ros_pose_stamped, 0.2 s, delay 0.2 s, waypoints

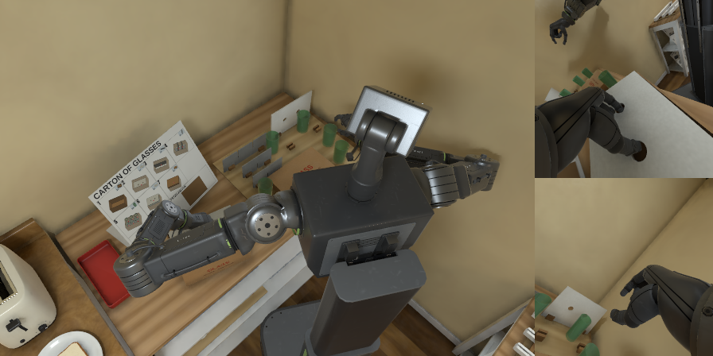R 515 -148 1167, 69 19 -70, 68 18 71, 15, tips 13 20 104, 13 59 105, 5 36 62, -8 34 56, -18 33 50. L 278 360 983, -8 -8 -99, -21 98 -6, 35, tips 12 -6 105, 12 -69 105, 5 -38 53, -9 -36 47, -19 -35 42. Base. Camera -378 305 2173, 58 -13 -81, -21 -98 0
right_pose: {position: {x: 0.5152, y: -0.1480, z: 1.1669}, orientation: {x: 0.562, y: 0.732, z: 0.306, w: 0.234}}
right_gripper: {position: 0.0154}
right_thumb: {thumb_x: 0.0129, thumb_y: 0.0196, thumb_z: 0.1040}
right_index: {index_x: 0.0127, index_y: 0.0591, index_z: 0.1054}
right_middle: {middle_x: 0.0053, middle_y: 0.0361, middle_z: 0.0620}
right_ring: {ring_x: -0.0083, ring_y: 0.0337, ring_z: 0.0556}
right_little: {little_x: -0.0184, little_y: 0.0332, little_z: 0.0501}
left_pose: {position: {x: 0.2784, y: 0.3601, z: 0.9832}, orientation: {x: 0.105, y: -0.993, z: 0.034, w: 0.043}}
left_gripper: {position: 0.0346}
left_thumb: {thumb_x: 0.0117, thumb_y: -0.0062, thumb_z: 0.1046}
left_index: {index_x: 0.0120, index_y: -0.0692, index_z: 0.1051}
left_middle: {middle_x: 0.0052, middle_y: -0.0377, middle_z: 0.0526}
left_ring: {ring_x: -0.0089, ring_y: -0.0357, ring_z: 0.0466}
left_little: {little_x: -0.0185, little_y: -0.0349, little_z: 0.0424}
base: {forward: 0.0000, left: 0.0000, turn_left: 0.000}

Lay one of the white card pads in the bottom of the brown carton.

right_pose: {position: {x: 0.5154, y: -0.1483, z: 1.1677}, orientation: {x: 0.556, y: 0.737, z: 0.305, w: 0.235}}
right_gripper: {position: 0.0151}
right_thumb: {thumb_x: 0.0130, thumb_y: 0.0189, thumb_z: 0.1040}
right_index: {index_x: 0.0126, index_y: 0.0588, index_z: 0.1053}
right_middle: {middle_x: 0.0052, middle_y: 0.0362, middle_z: 0.0623}
right_ring: {ring_x: -0.0084, ring_y: 0.0337, ring_z: 0.0557}
right_little: {little_x: -0.0182, little_y: 0.0332, little_z: 0.0501}
left_pose: {position: {x: 0.2718, y: 0.3643, z: 0.9807}, orientation: {x: 0.106, y: -0.993, z: 0.033, w: 0.046}}
left_gripper: {position: 0.0198}
left_thumb: {thumb_x: 0.0133, thumb_y: -0.0241, thumb_z: 0.1033}
left_index: {index_x: 0.0141, index_y: -0.0515, index_z: 0.1028}
left_middle: {middle_x: 0.0052, middle_y: -0.0377, middle_z: 0.0525}
left_ring: {ring_x: -0.0081, ring_y: -0.0350, ring_z: 0.0472}
left_little: {little_x: -0.0179, little_y: -0.0340, little_z: 0.0433}
base: {forward: 0.0003, left: -0.0003, turn_left: -0.001}
